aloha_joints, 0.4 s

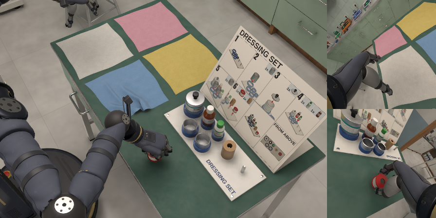R joints 48 93 -63 131 -137 73 -91, 415 -435 869, 0 0 -100, 77 -64 0, 37, tips 15 18 124, 24 69 126, 7 71 126, -10 40 58, -21 41 52. L joints 66 45 -53 123 51 -100 60, 512 173 977, 0 0 -100, -100 0 0, 96, tips 15 12 123, 21 -106 124, 4 -106 125, -13 -107 122, -28 -104 102. Torso joints 629. Base. Camera 99 -890 1895, 35 46 -82, 79 -61 0
[1.152, 0.785, -0.919, 2.141, 0.881, -1.739, 1.050, 1.00, 0.015, 0.012, 0.123, 0.021, -0.106, 0.124, 0.004, -0.106, 0.125, -0.013, -0.107, 0.122, -0.028, -0.104, 0.102, 0.840, 1.618, -1.102, 2.278, -2.384, 1.278, -1.589, 0.39, 0.015, 0.018, 0.124, 0.024, 0.069, 0.126, 0.007, 0.071, 0.126, -0.010, 0.040, 0.058, -0.021, 0.041, 0.052, 0.629, 0.000, 0.000, 0.000]

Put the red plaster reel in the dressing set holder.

[1.152, 0.784, -0.920, 2.140, 0.881, -1.739, 1.049, 1.00, 0.015, 0.012, 0.123, 0.021, -0.106, 0.124, 0.004, -0.106, 0.125, -0.013, -0.107, 0.122, -0.028, -0.104, 0.102, 0.899, 1.630, -1.018, 2.204, -2.250, 1.302, -1.733, 0.23, 0.015, 0.030, 0.122, 0.023, 0.064, 0.125, 0.006, 0.064, 0.124, -0.010, 0.041, 0.057, -0.021, 0.042, 0.051, 0.629, 0.000, 0.000, 0.000]
